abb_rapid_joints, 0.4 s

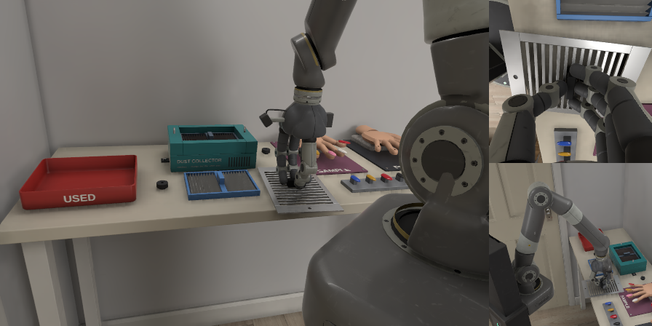R joints 19 15 -15 129 -4 42 -13, 396 -216 35, 0 0 -100, 80 -59 0, 9, tips 0 -17 175, 30 7 177, 0 15 178, -30 8 178. Torso joints 633. Base. Camera 31 415 347, 60 -71 -37, -75 -66 6
MoveAbsJ [18.8,14.7,-15.2,129.4,-4.5,42.4,-13.2], vmax, fine, tool0;
g_MoveTo 9.0;
Set_thumb [0.0,-16.9,175.4];
Set_index [30.3,7.3,177.0];
Set_middle [0.0,15.4,178.0];
Set_ring [-30.3,8.1,178.1];
Set_torso [633.2];
Set_base [0.0,0.0,0.0];

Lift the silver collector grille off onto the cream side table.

MoveAbsJ [19.2,15.0,-15.0,129.2,-3.9,42.6,-13.8], vmax, fine, tool0;
g_MoveTo 13.4;
Set_thumb [0.0,-19.6,175.9];
Set_index [30.3,10.1,177.1];
Set_middle [0.0,18.7,178.1];
Set_ring [-30.3,11.3,178.1];
